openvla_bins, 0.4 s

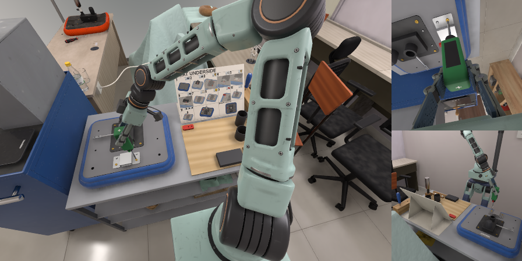R -288 21 629, -56 61 56, 24 77 -60, 41. Base. Camera 774, 0 -62 -78

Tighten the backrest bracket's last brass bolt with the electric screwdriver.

128 132 134 128 128 128 58 128 128 128
